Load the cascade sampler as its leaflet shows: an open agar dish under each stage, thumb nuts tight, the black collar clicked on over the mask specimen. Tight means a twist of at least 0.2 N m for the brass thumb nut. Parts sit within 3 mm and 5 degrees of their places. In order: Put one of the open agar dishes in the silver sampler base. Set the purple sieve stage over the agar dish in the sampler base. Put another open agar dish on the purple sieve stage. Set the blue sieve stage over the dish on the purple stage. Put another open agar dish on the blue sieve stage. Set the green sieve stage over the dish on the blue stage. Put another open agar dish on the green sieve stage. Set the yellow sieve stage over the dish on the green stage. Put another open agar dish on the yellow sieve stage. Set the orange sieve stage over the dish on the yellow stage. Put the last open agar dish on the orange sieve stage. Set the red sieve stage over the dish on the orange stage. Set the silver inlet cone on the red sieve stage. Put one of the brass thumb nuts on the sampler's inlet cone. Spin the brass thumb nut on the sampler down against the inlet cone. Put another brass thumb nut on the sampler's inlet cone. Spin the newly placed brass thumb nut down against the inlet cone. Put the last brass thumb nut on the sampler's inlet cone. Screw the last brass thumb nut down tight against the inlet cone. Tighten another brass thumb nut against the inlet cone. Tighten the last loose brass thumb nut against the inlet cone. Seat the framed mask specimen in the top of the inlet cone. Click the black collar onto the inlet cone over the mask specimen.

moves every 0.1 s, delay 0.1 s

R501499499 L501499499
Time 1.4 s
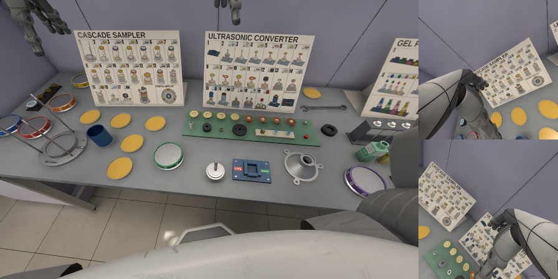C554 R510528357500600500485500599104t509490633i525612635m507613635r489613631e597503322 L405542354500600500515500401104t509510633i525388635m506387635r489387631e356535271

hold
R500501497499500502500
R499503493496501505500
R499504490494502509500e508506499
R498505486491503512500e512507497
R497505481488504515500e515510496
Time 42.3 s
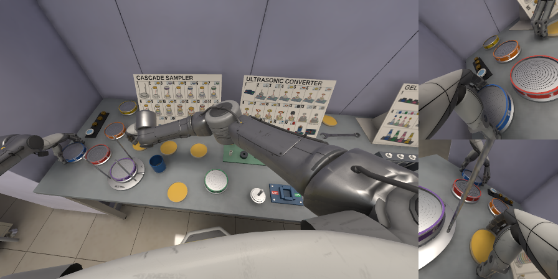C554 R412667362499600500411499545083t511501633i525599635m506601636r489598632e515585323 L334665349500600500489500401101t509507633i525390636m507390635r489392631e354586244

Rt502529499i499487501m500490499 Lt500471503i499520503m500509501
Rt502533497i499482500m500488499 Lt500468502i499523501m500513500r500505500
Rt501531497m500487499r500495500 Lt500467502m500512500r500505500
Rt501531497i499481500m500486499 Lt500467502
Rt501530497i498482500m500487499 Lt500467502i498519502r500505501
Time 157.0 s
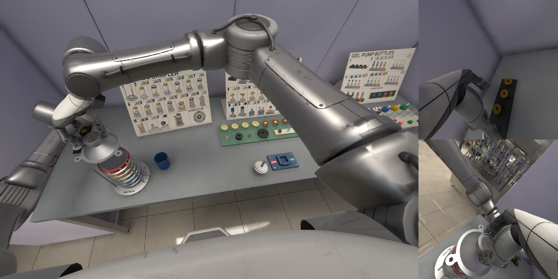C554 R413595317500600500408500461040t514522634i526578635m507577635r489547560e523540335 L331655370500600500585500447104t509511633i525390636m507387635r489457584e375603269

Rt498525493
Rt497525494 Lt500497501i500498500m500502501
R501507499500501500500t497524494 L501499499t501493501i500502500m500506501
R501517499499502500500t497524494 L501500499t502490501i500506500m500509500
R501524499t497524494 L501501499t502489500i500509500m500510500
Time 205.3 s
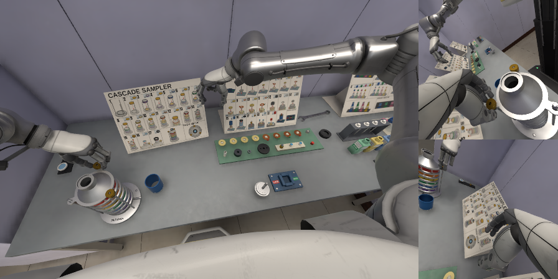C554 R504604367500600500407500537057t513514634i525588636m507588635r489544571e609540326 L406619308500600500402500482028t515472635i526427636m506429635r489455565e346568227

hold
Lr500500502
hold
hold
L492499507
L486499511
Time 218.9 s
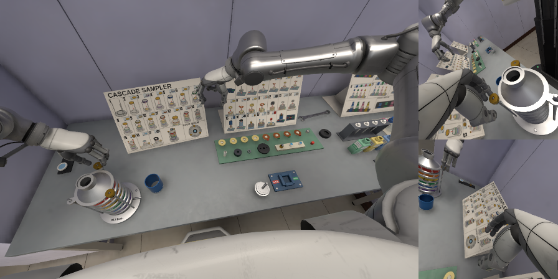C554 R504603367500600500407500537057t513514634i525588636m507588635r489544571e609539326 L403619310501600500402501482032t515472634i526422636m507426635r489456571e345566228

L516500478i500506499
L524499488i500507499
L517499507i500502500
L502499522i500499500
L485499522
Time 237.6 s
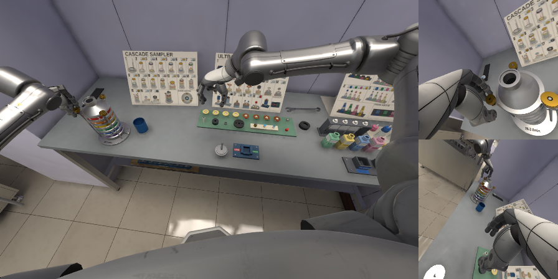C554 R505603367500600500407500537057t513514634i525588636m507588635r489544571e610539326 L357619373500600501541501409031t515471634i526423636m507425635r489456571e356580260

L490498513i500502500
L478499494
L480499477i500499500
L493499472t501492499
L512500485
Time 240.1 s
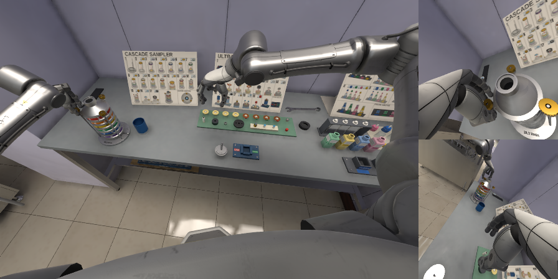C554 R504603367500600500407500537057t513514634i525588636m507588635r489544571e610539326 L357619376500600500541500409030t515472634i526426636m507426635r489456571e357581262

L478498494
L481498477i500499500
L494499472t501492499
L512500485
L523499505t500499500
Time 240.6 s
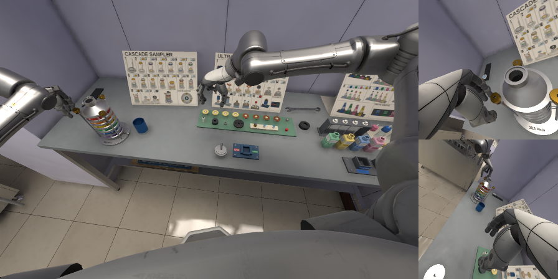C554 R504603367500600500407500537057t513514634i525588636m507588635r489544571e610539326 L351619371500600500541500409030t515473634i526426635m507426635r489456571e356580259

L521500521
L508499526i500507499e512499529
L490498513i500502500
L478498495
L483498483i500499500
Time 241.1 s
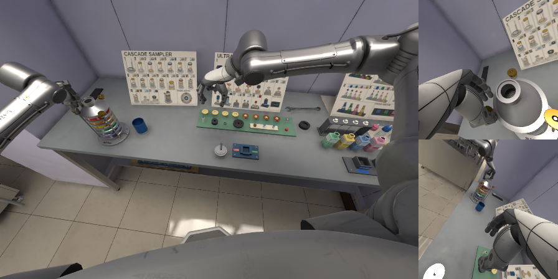C554 R504603366500600500407500537057t513514634i525588636m507588635r489544571e609539325 L354619377500600500541500409036t514479635i526427635m507426635r489456571e358580265

L497499484t501491499i500499500
L507500493
L510499502t500499500
L508498504t500501500
hold
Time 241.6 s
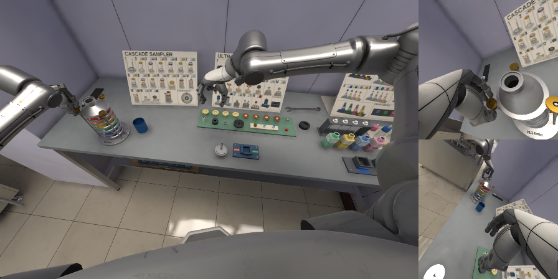C554 R504603367500600500407500537057t513514634i525588636m507588635r489544571e610539326 L355619374500600500541500409029t515471634i526426635m507426635r489456571e357580262

hold
hold
hold
L495498489
L491498481
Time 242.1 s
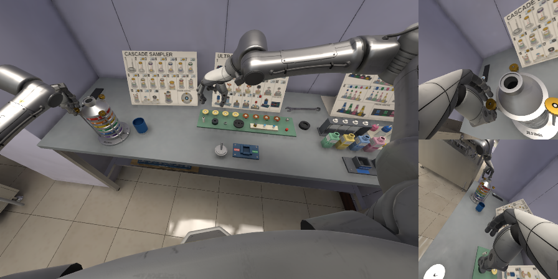C554 R504603367500600500407500537057t513514634i525588636m507588635r489544571e610539326 L354619374500600500541500409030t515472634i526426635m507426635r489456571e357580262

L503498489500500499500
L518499504
L518499520i499507499
L507499526i499508499
L491499514i500503500
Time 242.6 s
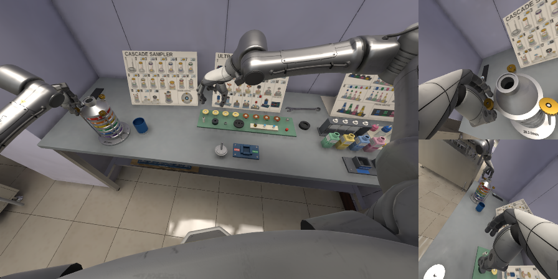C554 R504603367500600500407500537057t513514634i525588636m507588635r489544571e610539326 L357619375501600500541500409030t515472634i525426635m507426635r489456571e357581262

L479499495i500499500
L481498477
L494499472t501492499i500499500
L512500485
L524499504t500499500
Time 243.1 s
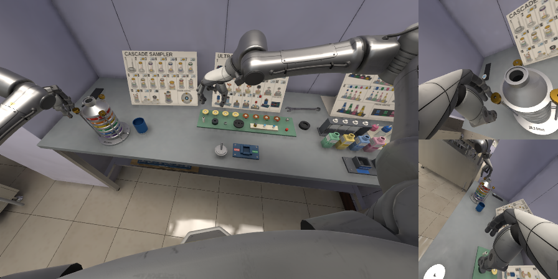C554 R504603367500600500407500537057t513514634i525588636m507588635r489544571e610539326 L351619371501600500541500409030t515473634i525426635m507426635r489456571e355580259

L521499521e511502525
L508499527t500501500i500507499
L490498513
L479499494i501500500
L481499477i500499500
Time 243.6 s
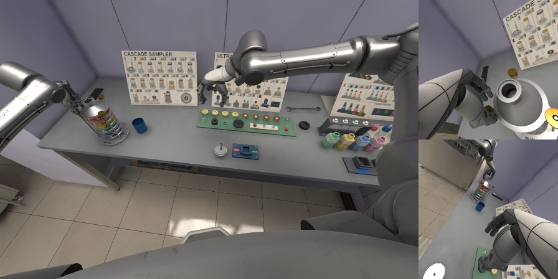C554 R504603366500600500407500537057t513514634i525588636m507588635r489544571e609539325 L354619377501600499541499409036t514479635i525427635m507426635r489456571e358580265

L494499472t501492499
L512500485
L523498505t500499500
L521499521
L508499526i501507499
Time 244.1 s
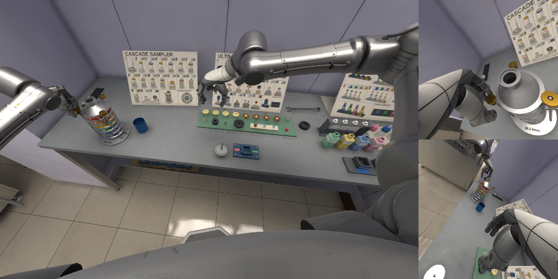C554 R504603367500600500407500537057t513514634i525588636m507588635r489544571e610539326 L356619373501600500541500409031t515472634i525423636m507425635r489456571e356580260

L490498513
L478498494i500501500
L481498477
L494499473t501492499i500499500
L512500486t500497500
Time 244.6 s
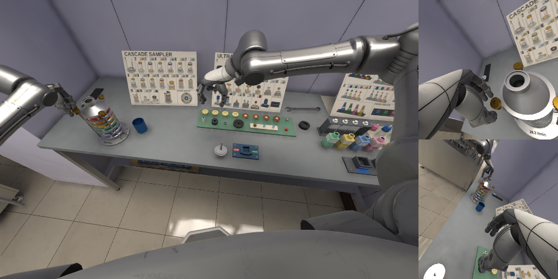C554 R504603366500600500407500537057t513514634i525588636m507588635r489544571e610539326 L351619372501600500541500409030t515473634i526427635m507426635r489456571e356580261

L524499504t500499500
L521499521t500501500i500504500e511502525
L508499526i500507499
L490498513
L478499494i499500500
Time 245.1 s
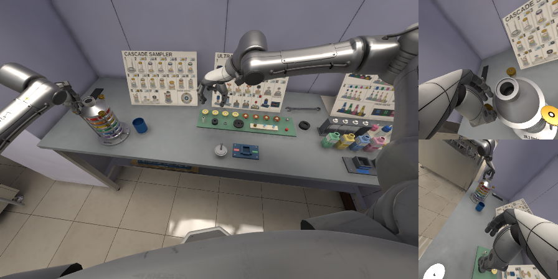C554 R504603367500600500407500537057t513514634i525588636m507588635r489544571e609539325 L356619377501600500541499409032t514474634i526427635m507426635r489456571e358580265

L481499477i500499500
L495499473t501492499
L512499485t501497500
L523498504t500499500
L521499521i500505500
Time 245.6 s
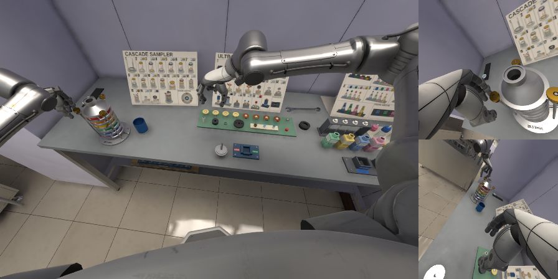C554 R504603367500600500407500537057t513514634i525588636m507588635r489544571e610539326 L354619371500600501542500409032t515472634i526420636m507426635r489456571e356580258

L508499527t500501500i500508499
L490498513i500502500
L478498494
L481498477t501495499
L494499472t501492499
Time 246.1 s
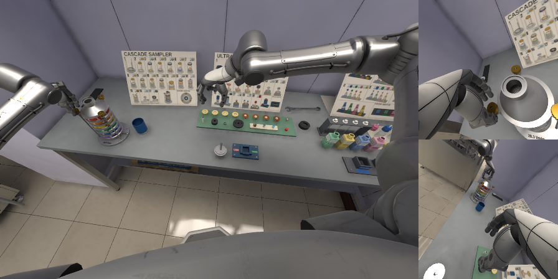C554 R504603366500600500407500537057t513514634i525588636m507588635r489544571e609539325 L351619375501600500541499409034t514477635i526427635m507426635r489456571e357580264

L512500485
L524499505t500499500e505502510
L521499521t500501500i500504499
L508498526i499507499
L490498513i500502500
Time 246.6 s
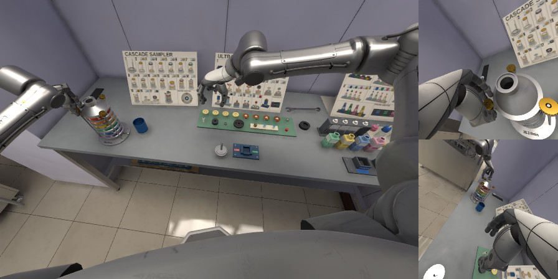C554 R504603367500600500407500537057t513514634i525588636m507588635r489544571e610539326 L357620375501600500541500409030t515472634i526426635m507426635r489456571e357580262

L478499494
L481499477t501495500i500499500
L494499472t501492499
L512500485
L524499504t500499500
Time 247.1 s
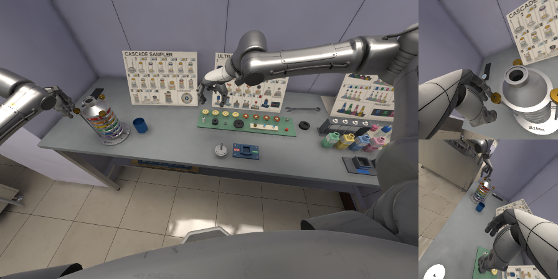C554 R504603367500600500407500537057t513514634i525588636m507588635r489544571e610539326 L351619371501600500541500409030t515473634i526426635m507426635r489456571e355579259

L521499521t500501500
L508498527i500508499
L490498513i500503500
L479498495i500501500
L484498484t501495500i500499500
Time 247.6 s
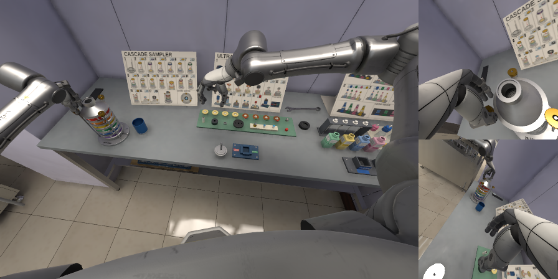C554 R504604366500600500407500537057t513514634i525588636m507588635r489544571e609539325 L354619377501600499541499409036t514479635i525427636m507426635r489456571e358581265

L498499485t501492499
L507501493t501496500
L510499502t500499500
hold
L504498501t500501500
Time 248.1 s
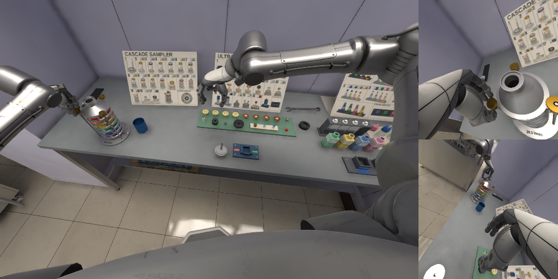C554 R504603367500600500407500537057t513514634i525588636m507588635r489544571e610539326 L354620374501600500541500409029t515471634i525426635m507426635r489456571e357581262

hold
hold
L495498489
L492497483500500501500
L504497491
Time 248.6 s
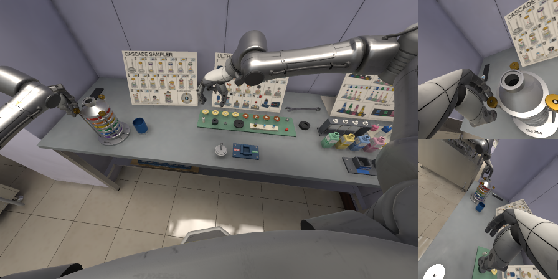C554 R504603366500600500407500537057t513514634i525588636m507588635r489544571e610539325 L353619371500600500541500409030t515472634i526425636m507426635r489456571e356580260

L519499505e505501512
L518499520i500506499e511502525
L506498526i500507499
L490498513i500502500
L479499494i500499500
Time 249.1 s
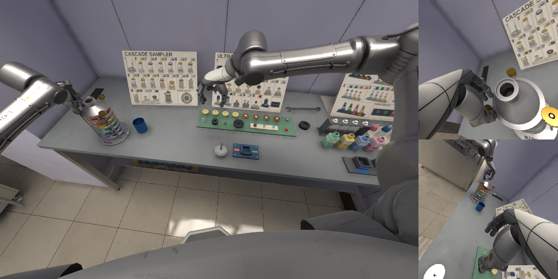C554 R504603367500600500407500537057t513514634i525588636m507588635r489544571e609539326 L357619378500600500541500409032t514475634i526428635m507426635r489456571e358580266

L481499477t501495499
L494499472t502491499
L512499485
L523499504t500499500
L521499521i500505499
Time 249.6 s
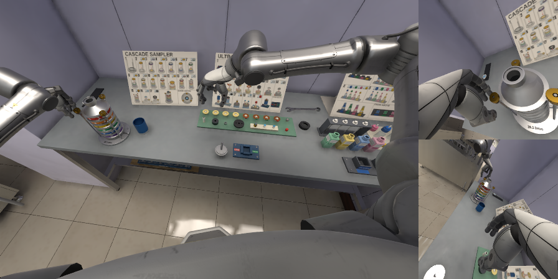C554 R504603367500600500407500537057t513514634i525588636m507588635r489544571e610539326 L355619371500600501541501409032t515471634i526421636m507426635r489456571e356580259

L507499526t500501500i500507499
L490498513i500502500
L478498494
L481499477i500499500
L493499472t501491499
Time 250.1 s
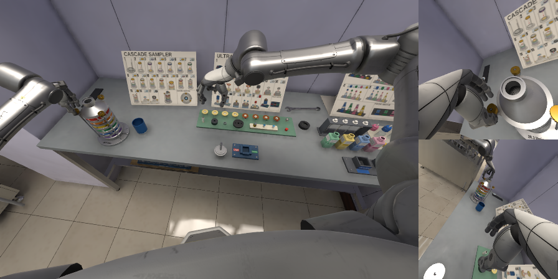C554 R504603366500600500407500537057t513514634i525588636m507588635r489544571e609539325 L351619375500600500541500409035t514478635i526427635m507426635r489456571e357580265

L512500485t501496500
L524499504t500499500e505502510
L521499521t500501500
L507498527i500507499
L490498513i500502500
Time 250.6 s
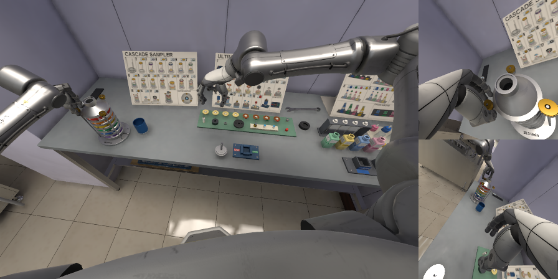C554 R504604367500600500407500537057t513514634i525588636m507588635r489544571e610539326 L357619376500600500541500409030t515472634i526426635m507426635r489456571e357580263

L478499494
L480499477i500499500
L493499472t502491499
L512499485t501496500
L524499504t500499500
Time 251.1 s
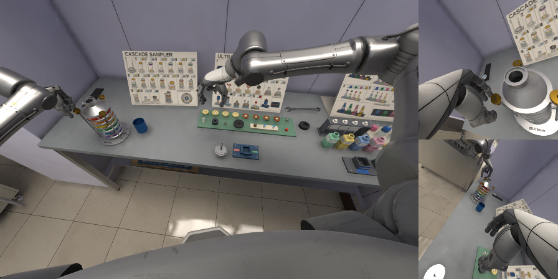C554 R504603367500600500407500537057t513514634i525588636m507588635r489544571e610539326 L352619370500600500541500409031t515472634i526424636m507426635r489456571e356579259

L521499521
L507499526t500501500i500507499
L490498513i500502500
L479498495
L484498484i500499500
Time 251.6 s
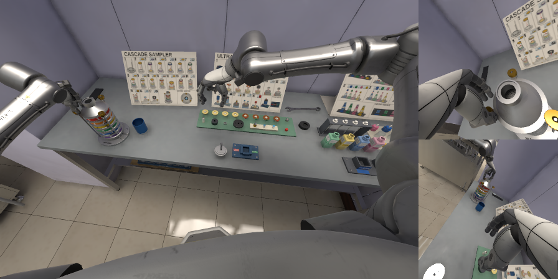C554 R504604366500600500407500537057t513514634i525588636m507588635r489544571e609539325 L355619377500600499541499409036t514479635i526427635m507426635r489456571e358581266

L496499484t502491499
L507500493
L510499502t500499500
L508498504
hold
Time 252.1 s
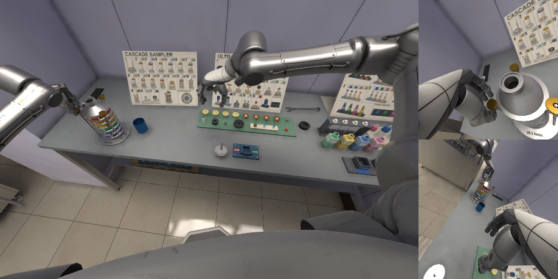C554 R504603367500600500407500537057t513514634i525588636m507588635r489544571e610539326 L355619375500600500541500409029t515472634i526426635m507426635r489456571e357581262

hold
hold
hold
hold
L501497498500493500500
